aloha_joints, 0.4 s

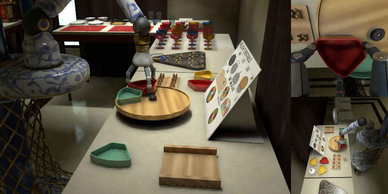R joints -54 49 -45 116 56 39 94, 452 127 91, 1 -1 -100, -52 -85 0, 116, tips 0 -66 148, 59 33 148, -56 32 147. Torso joints 577. Base. Camera 682 -1132 574, -16 91 -39, 99 16 -2
[-0.948, 0.855, -0.780, 2.025, 0.979, 0.683, 1.636, 0.82, 0.000, -0.066, 0.148, 0.059, 0.033, 0.148, -0.056, 0.032, 0.147, 0.577, 0.000, 0.000, 0.000]

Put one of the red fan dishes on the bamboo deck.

[-0.927, 0.871, -0.757, 2.023, 1.000, 0.664, 1.614, 0.71, 0.002, -0.057, 0.149, 0.038, 0.022, 0.149, -0.041, 0.027, 0.148, 0.577, 0.000, 0.000, 0.000]
